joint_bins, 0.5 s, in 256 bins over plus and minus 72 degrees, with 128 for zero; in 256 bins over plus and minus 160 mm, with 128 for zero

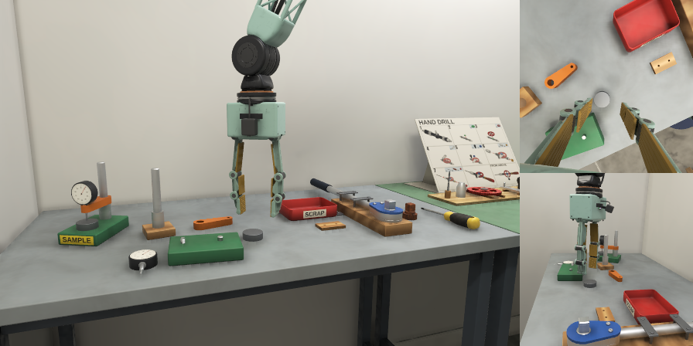R joints 43 47 104 0 29 -98, 597 -531 87, 0 0 -100, -82 57 0, 72. Torso joints 224. Camera 835 293 317, -28 -94 -18, -96 29 -1

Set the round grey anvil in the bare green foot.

128 132 125 128 127 128 104 128
